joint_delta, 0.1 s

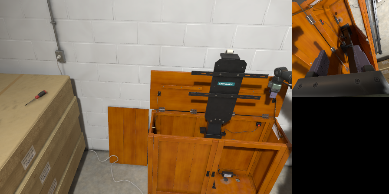R joints -27 43 43 0 -90 -47, 485 218 1208, 0 0 -100, -96 28 0, 60. Torso joints 921. Base. Camera -989 1006 2097, 83 9 -55, 11 -99 0

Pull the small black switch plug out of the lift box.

R499504504499499482500
